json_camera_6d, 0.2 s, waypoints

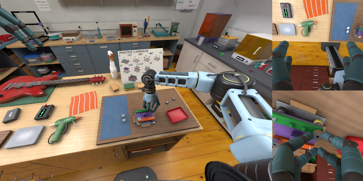R 99 119 577, 14 85 50, 86 -36 37, 14, tips 18 -15 130, 19 16 131, -19 5 127, -19 -6 127. L -372 -133 266, 0 71 71, 98 -12 12, 112, tips 19 66 131, 19 -66 131, -19 -66 131, -19 66 131. Base. Head -10 45. Camera 1447, 0 -70 -71
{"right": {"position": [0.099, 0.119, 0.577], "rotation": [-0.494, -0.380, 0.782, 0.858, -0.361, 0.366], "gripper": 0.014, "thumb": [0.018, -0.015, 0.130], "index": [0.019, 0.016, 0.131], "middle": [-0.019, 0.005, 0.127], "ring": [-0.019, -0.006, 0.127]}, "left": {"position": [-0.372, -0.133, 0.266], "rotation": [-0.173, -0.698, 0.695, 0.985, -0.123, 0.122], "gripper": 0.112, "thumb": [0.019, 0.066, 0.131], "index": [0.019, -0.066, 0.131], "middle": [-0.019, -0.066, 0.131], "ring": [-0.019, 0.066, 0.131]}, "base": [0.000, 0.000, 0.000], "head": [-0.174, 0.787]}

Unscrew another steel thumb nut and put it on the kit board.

{"right": {"position": [0.106, 0.113, 0.583], "rotation": [-0.891, -0.048, 0.452, 0.367, -0.663, 0.653], "gripper": 0.000, "thumb": [0.018, 0.000, 0.125], "index": [0.018, -0.006, 0.121], "middle": [-0.019, -0.004, 0.122], "ring": [-0.019, 0.004, 0.122]}, "left": {"position": [-0.372, -0.133, 0.267], "rotation": [-0.174, -0.699, 0.694, 0.985, -0.124, 0.122], "gripper": 0.112, "thumb": [0.019, 0.066, 0.131], "index": [0.019, -0.066, 0.131], "middle": [-0.019, -0.066, 0.131], "ring": [-0.019, 0.066, 0.131]}, "base": [0.000, 0.000, 0.000], "head": [-0.174, 0.787]}
